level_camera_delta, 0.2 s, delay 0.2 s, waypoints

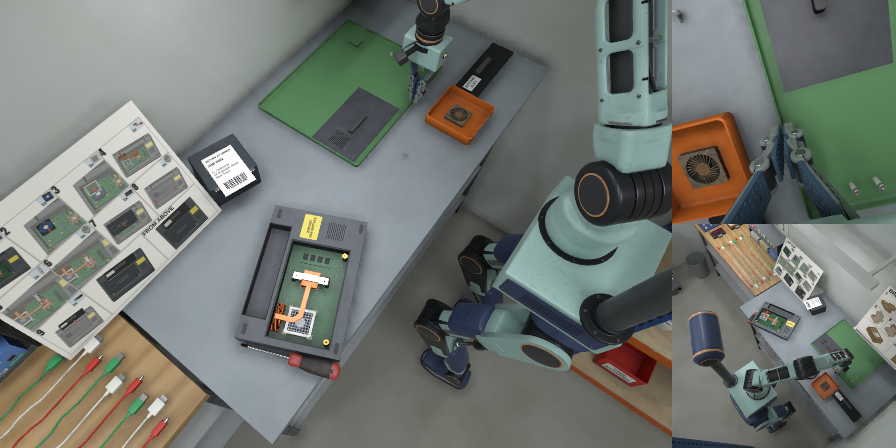R 210 859 806, 0 100 -1, -80 1 60, 2. Base. Camera 884, 0 89 45, 100 0 0

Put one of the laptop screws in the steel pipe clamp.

R524501531500509500498 B500500500
